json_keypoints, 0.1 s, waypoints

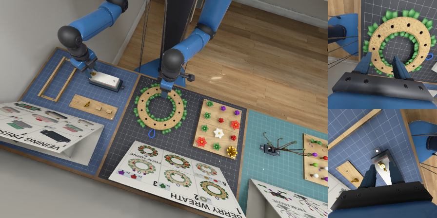R 471 -169 74, 0 0 -100, -99 11 0, 38. L 368 193 98, 0 0 -100, 98 22 0, 60. Base. Camera 693 299 758, -33 -9 -94, -50 86 9
{"right": {"points": [471.2, -169.4, 193.9, 499.7, -172.5, 73.8, 442.2, -166.3, 73.9]}, "left": {"points": [367.4, 193.2, 218.3, 406.5, 201.6, 98.3, 328.7, 184.2, 98.2]}, "base": [0.0, 0.0, 0.000]}

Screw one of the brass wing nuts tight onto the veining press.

{"right": {"points": [471.5, -169.6, 193.9, 480.9, -170.6, 73.8, 461.0, -168.2, 73.9]}, "left": {"points": [367.8, 193.2, 218.2, 407.2, 202.1, 98.4, 329.6, 184.2, 98.0]}, "base": [-0.2, 0.3, 0.000]}
